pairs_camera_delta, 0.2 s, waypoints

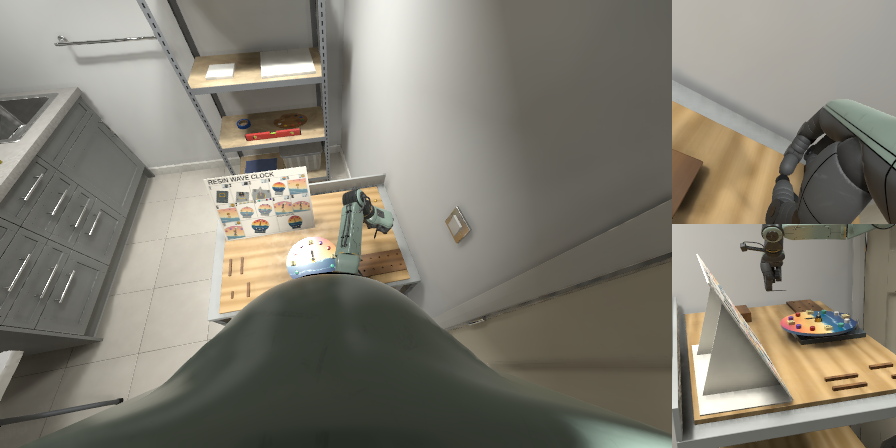R 188 19 1025, 0 52 85, 100 1 0, 1, tips 22 41 128, 25 68 131, 8 53 77, -13 51 68. Base. Camera 971, 0 -53 -85

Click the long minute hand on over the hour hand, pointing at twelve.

position x=-13 y=+3 z=-6 rotation rx=-0.4 ry=-4.4 rz=-7.6 grip=-1 thumb thumb_x=+1 thumb_y=+6 thumb_z=-3 index index_x=+0 index_y=-6 index_z=-4 middle middle_x=+0 middle_y=+0 middle_z=-1 ring ring_x=+0 ring_y=+0 ring_z=+0 | base forward=+0 left=+0 turn_left=+0.0
